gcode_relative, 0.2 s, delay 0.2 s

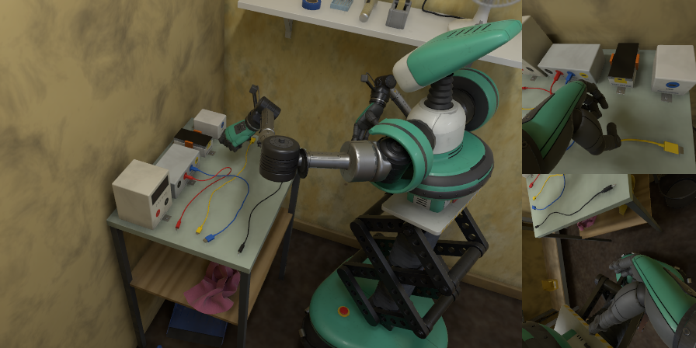R 258 -43 923, -72 64 -24, 55 32 -77, 96, tips 15 -12 123, 21 106 124, 4 106 125, -13 107 122, -28 104 102. L 587 261 871, 23 -30 -93, -51 -85 15, 15, tips 17 -26 106, 17 -68 107, 6 -43 74, -10 -40 66, -21 -39 59. Base. Camera -314 1150 1901, 48 -55 -68, -71 -70 6

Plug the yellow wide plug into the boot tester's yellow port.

T2 G91 G1 X8.5 Y-30.2 Z-9.7 A2.8 B-1.5 C-10.5 S15.0
